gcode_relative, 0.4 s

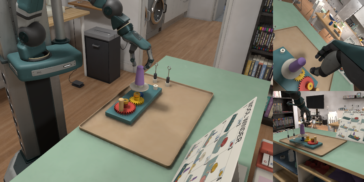R 469 276 204, 1 0 -100, 86 51 0, 34, tips 15 22 125, 21 71 125, 4 71 126. Camera 1184 -315 640, -67 54 -52, 61 79 4

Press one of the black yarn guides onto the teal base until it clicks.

G91 G1 X-23.9 Y91.0 Z5.4 A0.2 B0.4 C9.0 S33.8
